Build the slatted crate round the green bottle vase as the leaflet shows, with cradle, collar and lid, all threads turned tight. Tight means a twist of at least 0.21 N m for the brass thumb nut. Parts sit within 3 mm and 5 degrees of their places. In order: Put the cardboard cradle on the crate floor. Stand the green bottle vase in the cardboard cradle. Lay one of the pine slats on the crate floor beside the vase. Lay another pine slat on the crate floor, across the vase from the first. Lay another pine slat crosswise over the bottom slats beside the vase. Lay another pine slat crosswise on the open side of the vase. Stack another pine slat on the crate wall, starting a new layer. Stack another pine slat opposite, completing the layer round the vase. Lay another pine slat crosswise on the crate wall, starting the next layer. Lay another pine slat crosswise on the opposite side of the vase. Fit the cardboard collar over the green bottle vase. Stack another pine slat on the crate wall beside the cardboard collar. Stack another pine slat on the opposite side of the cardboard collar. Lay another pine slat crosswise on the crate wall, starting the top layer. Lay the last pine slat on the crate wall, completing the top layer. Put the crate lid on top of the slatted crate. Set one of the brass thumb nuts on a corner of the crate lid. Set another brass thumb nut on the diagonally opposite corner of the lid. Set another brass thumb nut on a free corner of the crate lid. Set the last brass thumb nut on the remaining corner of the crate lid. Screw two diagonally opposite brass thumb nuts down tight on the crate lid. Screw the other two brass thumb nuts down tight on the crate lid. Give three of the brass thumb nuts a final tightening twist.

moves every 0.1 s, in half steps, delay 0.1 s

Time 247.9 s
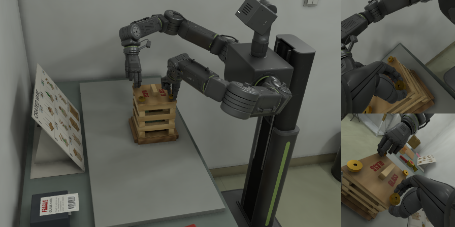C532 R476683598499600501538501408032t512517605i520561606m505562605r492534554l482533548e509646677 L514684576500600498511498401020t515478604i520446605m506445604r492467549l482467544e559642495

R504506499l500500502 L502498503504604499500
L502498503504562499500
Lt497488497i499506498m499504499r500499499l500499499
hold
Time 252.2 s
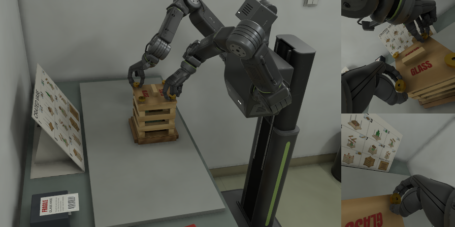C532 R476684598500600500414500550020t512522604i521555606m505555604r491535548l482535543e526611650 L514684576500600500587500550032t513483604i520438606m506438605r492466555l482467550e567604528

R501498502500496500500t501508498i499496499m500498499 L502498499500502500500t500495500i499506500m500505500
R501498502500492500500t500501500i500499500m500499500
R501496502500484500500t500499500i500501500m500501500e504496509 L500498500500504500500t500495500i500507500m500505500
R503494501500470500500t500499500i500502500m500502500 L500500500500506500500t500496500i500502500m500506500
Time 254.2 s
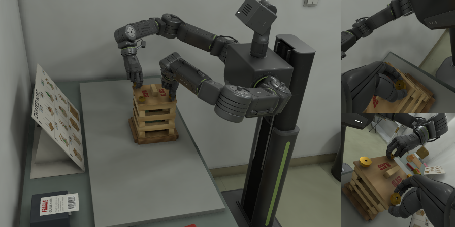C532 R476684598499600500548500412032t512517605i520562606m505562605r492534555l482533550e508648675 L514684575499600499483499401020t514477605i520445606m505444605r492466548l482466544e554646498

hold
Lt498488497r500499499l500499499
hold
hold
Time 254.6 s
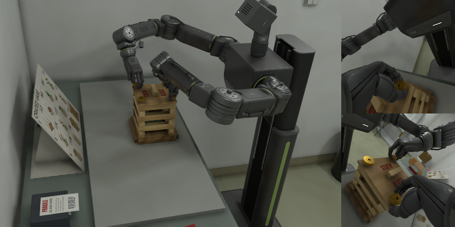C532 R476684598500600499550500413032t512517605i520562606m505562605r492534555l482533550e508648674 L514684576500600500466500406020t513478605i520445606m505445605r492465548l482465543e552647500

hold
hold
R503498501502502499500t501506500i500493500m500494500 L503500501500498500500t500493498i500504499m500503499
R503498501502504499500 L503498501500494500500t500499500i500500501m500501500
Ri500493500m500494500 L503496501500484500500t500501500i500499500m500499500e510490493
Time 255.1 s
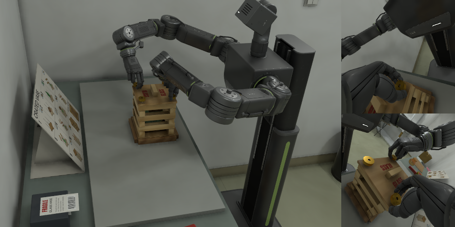C532 R476684598500600500550500413026t513520605i520558606m505559606r492534555l482533550e508648674 L514684576500600500466500406021t513479605i520446606m505445605r492465547l482465543e552647500

R503498501500506500500t500505500i500498500m500499500 L503494501500470500500t500501500i500498500m500498500
R503498501500514500500t500504499i500496499m500498499 L503492501500436500500t500502500i500498499m500498500
R503498501500530500500t501508498i499493498m500495498r500500499l501500499e509488520 L500492500498402501500t500502500i500497500m500497500e558454468
R503498501501566502500t501512496i499491497m500493497r500500497l501500498 L503494501500376500500t500504500i500494500m500496500r500500502l500501503e573430469
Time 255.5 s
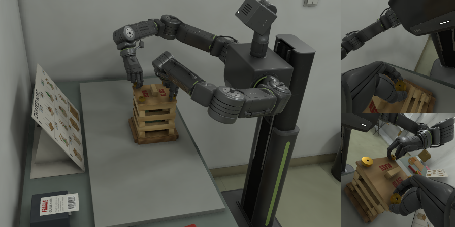C532 R476684598500600500545500411022t513522605i520556606m505557606r492534555l482533550e508648675 L514683576500600499486500401025t513481605i520443606m505442606r492465547l482465543e557644496

R504498502501604502500 L503494501501364502500t500502500r500501503
R504498502500634500500t502512496l500500498 L506496501502358503500r500503504l501502505
R504498502498648501500t503512497r500500498l500500498e553420546 L504496502502358503500i500500499r500501505l500500503
R504498502496652501500i498492498r500500498 L504496502502358503500l500500502
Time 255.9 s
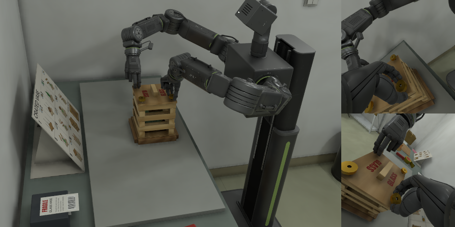C532 R476684598500600503493503400020t511523604i521555605m506556605r492534552l482533547e515640684 L514683575501600498555498417032t513483605i520438606m505439606r492467551l482467547e568628496

R504498502497652502500 L502496503502356503500r500499503l500500501
R504498502497654502500r500500498l500501498e538400452 L501496502502356503500r500500502l500500501e513388615
R503498501498654504500 L500496500501354504500
R501498502499656506500e505440405 L499498498499354506500l500500501
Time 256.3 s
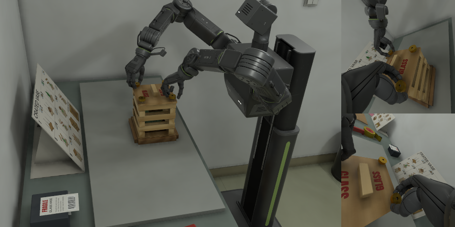C532 R476684598502600501423503437020t512524604i520556606m506556605r492533550l482534545e521624680 L514683576502600500597498478032t513483605i520439605m505439606r492466555l482466549e571610511

R501498502501656504500t504511497r500501498l500501498e501446381 L502500499498362504500l501501501
R503498501501656504500e510444355 L502504499498398504500l501501501
R503498501502650503500e524440340 L502506499497440502500
R502496499503610505500 L502506499
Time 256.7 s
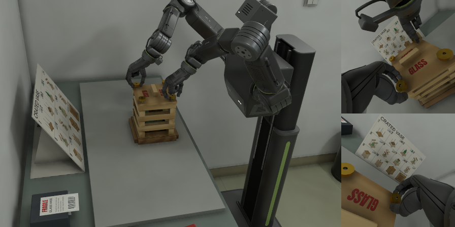C532 R476684598502600499401502514020t514523604i520556606m506555604r492534548l482535543e523615661 L514683576501600501590499543032t513483605i520439605m505439606r492466555l482467550e569603528

R502496499503566505500m499497500r500501499
hold
hold
hold
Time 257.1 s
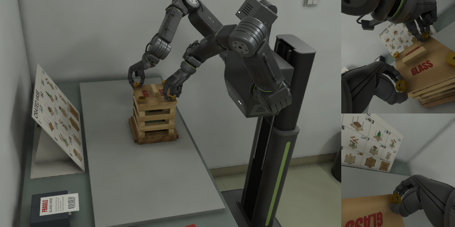C532 R476684598500600499413500550020t513523604i520556606m505555605r492535547l482535543e525612652 L514684576500600500587500550032t513483605i520439605m505439606r492466555l482467550e568603530

hold
R502498499500498500500t502509498i499494498m500498499r500501500 Lt500496499i500502500m500504499
R502498499500494500500t501503500i500498500m500499500 L502498499500502500500t500494499i500504500m500506499
R503496501500484500500t500499500i500501500m500501500r500499500 Lt500495500i500504500
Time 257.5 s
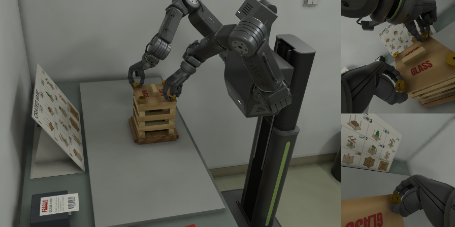C532 R476684598500600500413500550020t513522604i520556606m505555605r492536547l482535543e525612652 L514684576500600500587500549028t513481604i520440605m505441605r492466555l482467550e568603530

R503492501500470500500t500499500i500501500m500501500r500499500e503498525 L502498499500506500500t500497500i500504500m500505500
R503492501500434500500t500498500i500502500m500502500e503502561 L503498501500514500500t500502500i500504500m500499500
R503492501500396500500t500498500i500502500m500503500e491526603 L503498501500528500500i500504500m500499500
R503492501500366500500t500496500i500505500m500506500r500500501l500500501e480554637 L503500501500562500500t499499500i499500500m500501500
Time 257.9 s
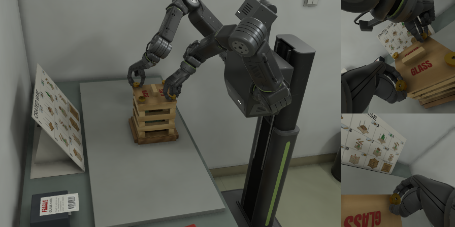C532 R476683598500600500405500531025t513520605i520558606m505557605r492535547l482535543e525612659 L514684575500600500589500546024t513480604i520444605m505443605r492466555l482467550e569603528

R503494501500352500500t500497500r500498502l501498502e476574642 L503500501500598500500t500493499i499502499m500504499e516538399
R503496501498346501500r500499505l500498504 L503500501501624502500t500491499i499503499m500505499r500500497l500500498
R503498501498344501500r500499504l500499503 L504500499501638502500t501491498i500504499
R501496502496346501500 L503498498501642502500t500491498i500505499m500505498l501500498
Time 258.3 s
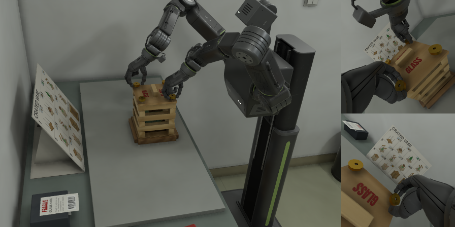C532 R477683597502600502411502455033t513517604i520562606m505562605r492533551l482533546e521624679 L514684576501600500600499497021t513478604i520444605m505444605r492466554l482467549e571610512

R498496504496346501500i500499500r500501503l500500501 L502500499501644502500t500490498i499506499m500506498r500500498l501500498
R496496505494346502500l500500501e454604514 L500498500502644503500t500490497i499507498m500507497r500500498
R499498503493344500500m501499500r500500503l500500501 L502498499504644502500r500500498l500500498
R500500500494344499500l500500501e448570441 L502498499504644502500t501489497r500500498l500500498
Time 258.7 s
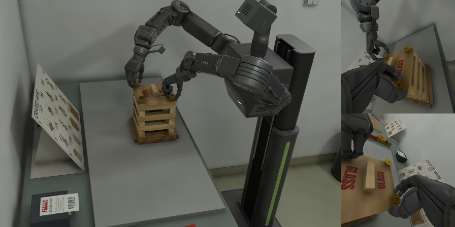C532 R476683598500600503472503404033t513517604i520562606m505562605r492534554l482533547e515640685 L514684576501600498570498429020t512478604i520445605m505445605r492466551l483467546e568628496

R503502498493350497500l500500501 L502498499503644501500i499505499m500506498r500500498e428610494
R505504497495388496500l501500502 L503498501504646499500
R505504497495432496500 L503498501504640499500r500499498l500499499e417568542
L504498502504604499500
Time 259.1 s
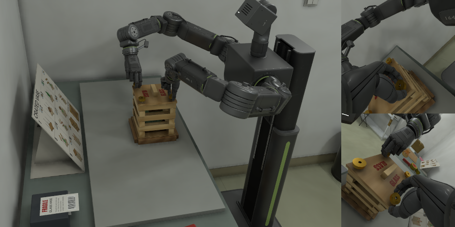C532 R476683598499600501543501410032t513517604i520561606m506561605r492534555l482533549e508647675 L513684575500600499502499400020t514477604i520443605m505445605r492467549l482467545e557643497

Rl500500501 L504498502503562498500
L506498501502528499500
Li499507498r499499499l500499499
hold
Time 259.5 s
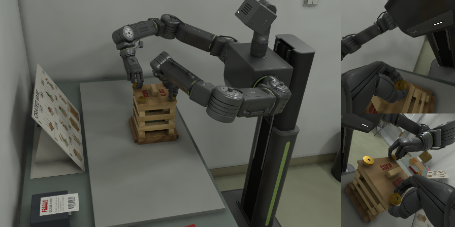C532 R476684598500600500550500413032t513517604i520561606m506561605r492534555l482533550e508647674 L513684576500600501466501406020t514477604i520444605m505445605r492466548l482466544e552646500

hold
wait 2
R504498499 L503498501
R506498498
hold
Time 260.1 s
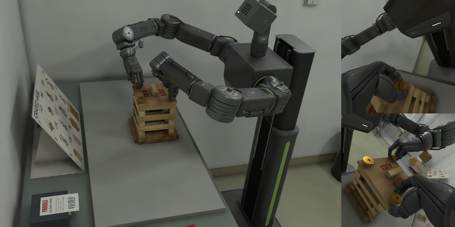C532 R476684598500600500550500413032t513517604i520561606m506561605r492534555l482533550e508647674 L513684576500600501466501406020t513478604i520444605m505445605r491465547l482465543e552646500

hold
hold
R503498501500502500500t500503500i500495500m500497500 L503498501500498500500t499492498i500504499m500504499r500499500
R503498501499504503500t500505500i500493500m500495500 L503498501500492500500t500497500i500501500m500501500
Rt500505500i500493499m500494500 L503496501500484500500t500501500i500499500m500499500r500501500
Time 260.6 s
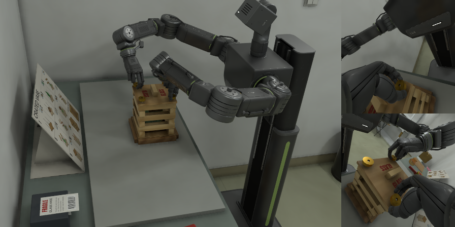C532 R476684597500600500549500413029t513518605i520559606m506560605r492534555l482533550e508647674 L513684576500600501466501406021t513478604i520444605m505445605r491464547l482465543e552646500

R503498501498506501500t500505500i499492499m500494500 L503494501500470500500t500501500i500499500m500499500r500501500
R503498501500514500500t500500499i499497500m500499500 L503492501498436501500t500501500i500498500m500498500e538474474
R501500502500530500500t500505499i499496499m499498499l500500499 L502492499498402501500t500502500i500497500m500497500e559452466
R501500502503566501500t501510497i499495498m499496497r500500498l500500498 L503494501500376500500t500503500i500496500m500497500e577430467
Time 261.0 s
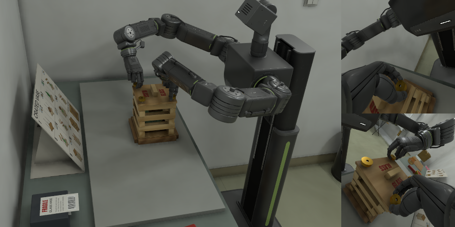C532 R476684597500600500545500411023t513520604i520555606m506556606r492534555l482533550e509647676 L513683576500600500486500401025t513480605i520442605m505443605r491465547l482465543e557642497

R501500502501604502500t501514497i499493498m499494497 L504494499501364502500m500497500r500500501l500500501
R501498502500634500500t501512497r500500497l501500498e548438559 L504496502503358501500m500497500r500501503l500500502
R503498501498648501500i499492498m500494498l501500498 L504496502504358502500l500501502
R503498501496652501500r500500498 L504496502504358502500r500501505l501502504e554362579
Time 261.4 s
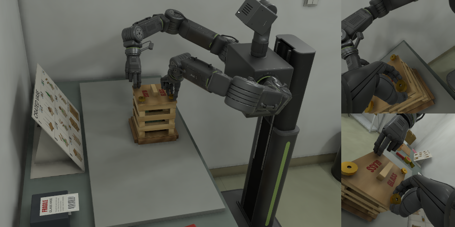C532 R476684597500600503493503400020t513522604i521555606m505556605r492533553l482533548e515639684 L514683575501600498555498417031t513483604i520439605m505439605r492466549l482465544e568627497

R504500502497654502500r500500498l500500498e548396482 L503496501502358503500r500500504l500501503
R504500502497654502500r499500498l500500498e531414457 L502496499499356503500l500500503e513392615
R504498502498654504500 L499496498498354504500r500500503l500500501e489420622
R501498502498656504500t504510498m500493498r500500498l500500498e506438403 L497498499498354504500r500500502l500500501
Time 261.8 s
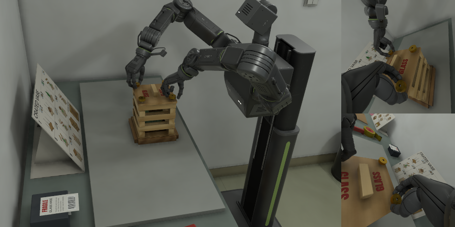C532 R476684597502600502423503437020t511523604i521554606m505557605r492533550l482533545e521625680 L514683575502600500597498478032t513483604i520439605m505438605r492466554l482467548e572609512

R501498502501656504500e507438376 L498500501497362507500l500500501
R503500501501656504500e516436351 L501502502496398505500
R503500501503650505500i497491497r500501499l500501499e527438338 L504506502498440504500
R504498499503610505500
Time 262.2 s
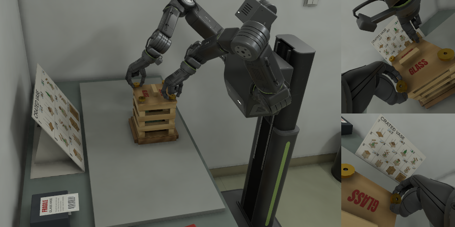C532 R476684598502600499401502514020t513522604i521554606m505556605r492533549l482533544e523614660 L513683576501600501590499544032t513483604i520439605m505438605r492466555l482467549e569603529

R504498499505566504500 L503502498498490501500
hold
Rt502511497r499501499l500501499
R506498501500504500500
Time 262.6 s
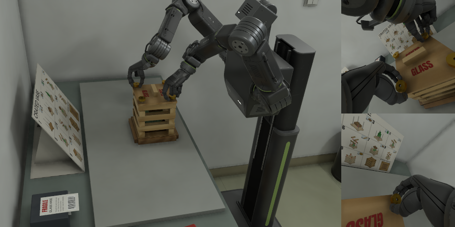C532 R476684597500600500413500550020t513522604i520554606m505556605r492534548l482534543e525612651 L513684576500600500587500550032t513483604i520439605m505438605r492466555l482467549e568602531

Re503498493
hold
Rt500511497r500501499
hold
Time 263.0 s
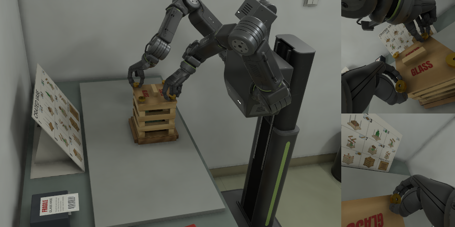C532 R476684597500600500414500551020t513522604i520555606m505556605r491535547l482535542e525611650 L513684576500600500587500550032t513483604i520439605m505438605r492466555l482467549e568602531

Rt500508498i499493498m500496499r500501500 Lt500497500i500503500m500503500l501501501
R504500499500496500500t500503500i500498500m500498500r500500501 L503500501501502502500t500495500i500505500m500505500
R503498501500492500500t500499500i500501500m500501500 L504500499501504502500t500495500i500505500m500505500
R503496501500484500500t500499500r500499500 Lt500495500i500505500m500505500
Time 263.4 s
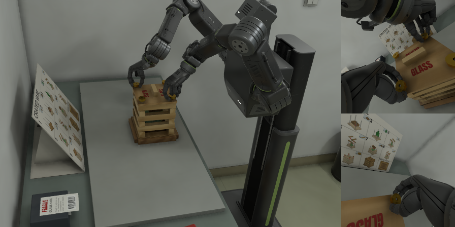C532 R476684597500600500413500549022t513522604i521556606m505557606r491536547l482535542e526611651 L514684576500600500587500549024t513480605i520443605m505443605r492466555l482468550e569602530

R503494501500470500500t500498500i499502500m500502500 L502500499502506499500t500501500i500505500m500505500
R503492501500434500500t500497500i499502500m500502500 L503500501500514500500i500501500m500503500
R503492501500396500500t500496500i500504500m500504500e484530608 L503500501500528500500t500494499i499503499m500501499
R504494502500366500500i500505500r500500502l500500501 L504500502500562500500t501488497i499505498m500503498r500500498l500500498
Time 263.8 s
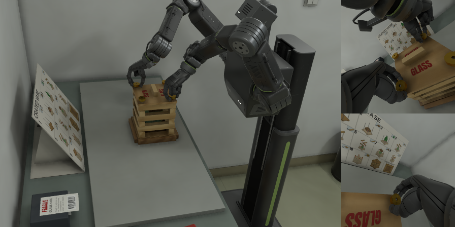C532 R476683597501600500403501523028t513519604i520559606m505560606r492535547l482535542e525612659 L514684575500600500590500544022t513480605i520444606m505445606r492466555l482468550e569603528

R504496502498352501500i500503499r500499505l500499502 L504498502500598500500t501486496i499507498m500505497
R502496503498346501500l501498505 L501498502500624500500t501488497i499508498m500506498r500500497l501500498e515562373
R501496502497346502500m501500500l500499503 L503498501500638500500l501500498
R499496503497346502500r500500502 L503498501501642502500r500500498
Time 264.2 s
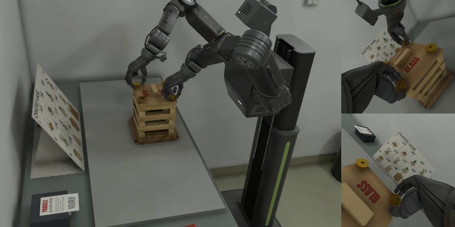C532 R477683597502600502416503446032t513517604i520562605m505562606r492534552l482533546e521623679 L514684575501600500599499488020t512477604i520444605m505445605r492467553l483467548e571610511

R498496504497346502500r500500502l500500501 L503498501501644502500r500500498l500500498
R498496504494346502500 L502498499501644502500
R499498503494344499500r500500502l500500501e448596480 L502498499502644503500r500500498l500500498
R499500503493344497500r500500502l500500501e447572444 L502500499504644502500
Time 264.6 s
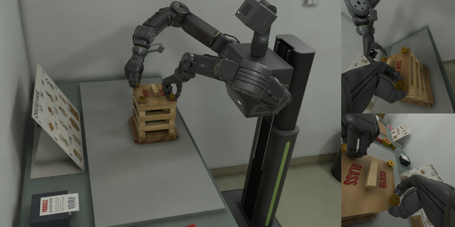C532 R476683598500600503481503402032t513517604i520562605m506562606r492534554l482533547e515640685 L514684576501600498563498422020t512477604i520444605m505445605r492467551l482467546e568628496

R503502501493350497500l500500501 L502500499504646502500r500500498l500499498
R503504498493388497500l500500501 L503500501504646499500e418592522
R505506497l500500501 L503498501504640499500
R506504498499470498500l501499502 L504498499504604499500r500499499l500499499
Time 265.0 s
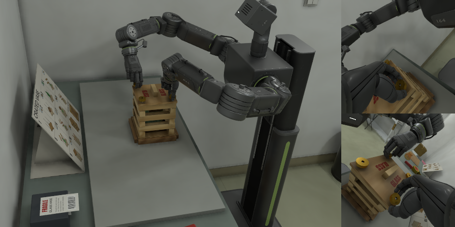C532 R476683598499600500545501411032t513517604i520562605m506562606r492534555l481533549e509647675 L513684576501600499492499400020t513477604i520444606m505446605r492467549l482466544e557643497

R504502499 L504498499503562501500
R504500499500496500500
L504498499
Lt500489497r500499499l500499500
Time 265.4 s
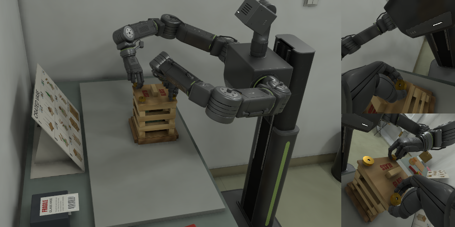C532 R476684598500600500550500413032t513517604i520562605m506562606r492534556l482532550e508647674 L513684576500600501466501406020t513477604i520444606m505445605r492466548l482466543e552647500

hold
Rt500503500i500498500m500496499 Lt500492498i499506498m500504498
R504498499500502500500t500505500i500496500m500494499 L504498499500498500500t500497499i500502499m500501499
Ri500496500m500495500 L503498501500494500500t500501500i500499500m500499500r500501501l500501500
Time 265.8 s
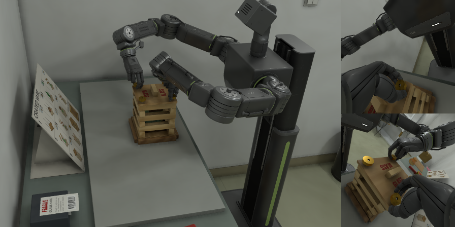C532 R476684598500600500550500413027t513519604i520560605m506558605r492534556l482532550e508647674 L514684576500600500466500406021t513478604i520444605m505445605r492465547l482465543e552647500

R504498499500504500500t500504500i500496500m500496500 L503496501500484500500i500498500m500499500e509486496
R503498501500506500500t500504500i500496500m500501500 L503494501498470501500t500501500i500498500m500498500
R503498501500514500500t500499500i500496500 L502492499498436501500t500502500i500497500m500497500
R503498501500530500500t499500500i499500500m500499500 L502492499498402501500t501504500i500496500m500495500r500500501l500500501
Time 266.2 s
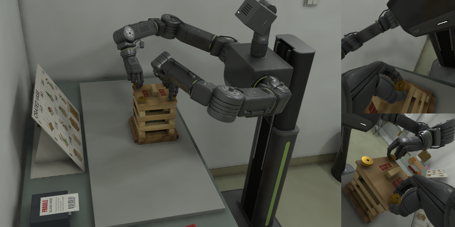C532 R476684597500600500547500412023t513521605i520556605m506558605r492534556l482532550e508647675 L513684576500600500480500402025t512480604i520441605m505443605r492466548l481466543e555644498

R503498501502566499500t500505498i499499499m500496499r500500499e521476541 L502492499500376500500r500500503l501501503e573434469
R503498501500604500500t500510498i499497499m500494499r500500497l500500498 L504494499503364501500t500502500r500501503e577410486
R503498501500634500500t501508498l501500498 L506496501503358501500r500500505l501501505
R504498502498646501500t501509498i500496499l501500498 L507496503502358503500
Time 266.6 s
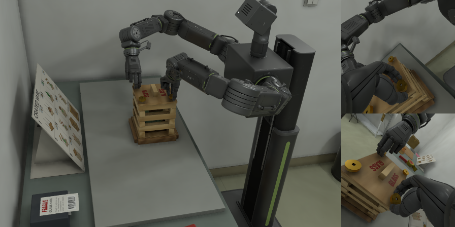C532 R476684597500600502503502400022t512522604i520556605m506557605r492534553l482532549e513642682 L513683575501600499547498412032t513483604i520438605m505439605r492467552l482467547e566632495

R503498501498652501500t501509498i499495499m499494498r500500498l501500498e557392509 L504496502502358503500
R504498502497652502500t501510498r500500498e549394479 L501496502502356503500r500500502
R504498502497654502500t501512497i499494499m499493497r500500498l500500498e530414455 L500496500502356503500l500500501e512394613
R503498501498654504500r500500498l500500498 L499496498501354504500e490420621
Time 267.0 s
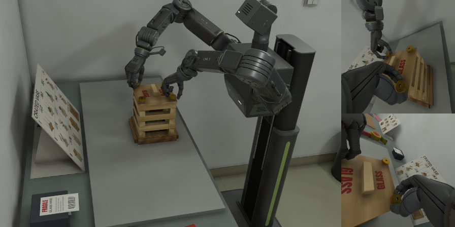C532 R476684597502600502430502429021t512524604i520556605m505557605r492534551l483532546e520627682 L514683576503600500595498468032t513483604i520438605m505439605r492466555l482467549e572612508

R500498500498656504500t502510497m500492497r500500498 L499498498498354504500
R500498500501656504500i499493498r500500498l500501498 L500500500496362505500
R501498502502656503500e513440353 L503504501496398505500
R501498502503648505500e522444342 L503506501
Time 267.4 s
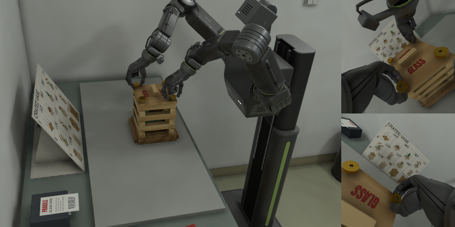C532 R476684597502600499400502504020t513523604i520556605m505556605r492533549l482533544e522617666 L514683576501600501592499539032t513483604i520438605m505439605r492466555l482467550e569604526

R503498501503610505500i499495499r500501499l500501499 L503504501497474502500
R504498499503566505500 L502502499
Rt500512497m500495499
hold
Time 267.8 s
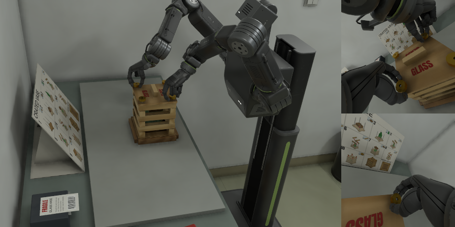C532 R476684597500600499413500550021t513523604i520556605m505556605r492534548l482534543e525612652 L514684575500600500587500550032t513483604i520438605m505439605r492466555l482467550e568603530

Rm500494498r499501499l500501499 L504500502500500500500
L503498501
Rt500508498i499496499m500495498 Lt500497500i500503500m501503500
R501498502500496500500t500503500i500499500m500498500r501500500l500499500 Lt500495500i500505500m501505500
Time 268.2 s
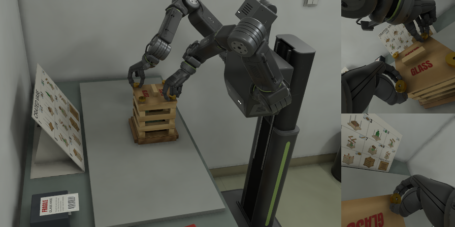C532 R476684597500600500414500551021t513523604i520556605m506556605r491535547l482535542e525612651 L514684576500600500587500550031t513482604i520439605m505439605r492466555l482467550e568603530

R501498502500492500500t500499500i500501500m500501500r501499501 L503498501500502500500t500495500i500505500m500505500
R501496502500484500500t500499500i500501500l500499501 L503498501500504500500t500498500i500505500m500505500
R503494501500470500500t500498500i500502500m500502500e504498524 L503498501500506500500t500501500i500505500m500505500
R502492499500434500500t500498500i500503500m500503500 L503500501500514500500i500505500m500503500
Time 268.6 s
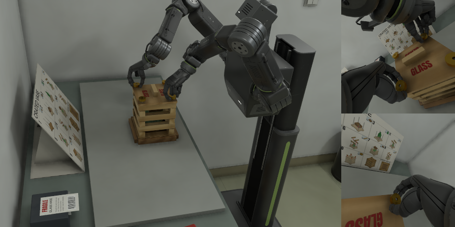C532 R476684597500600500410500544025t513520604i520557605m506558605r492534548l481534543e525612653 L514684575500600500588500548023t513480605i520444606m506445606r492466555l482467550e568603529

R503492501500396500500t500497500i500504500m500504500 L503500501500528500500t500495499i500501499m500501499e507506475
R503492501500366500500e479552636 L504500502500562500500t501490498i499503498m500503498r499500498l500500499
R504494502498352501500i500501500e476572645 L502500503500598500500t501485497i499506498m500505498l500500498
R502496503498346501500i500501500r500500502l501500501 L502498503500626500500t500488497i499507498r500500497
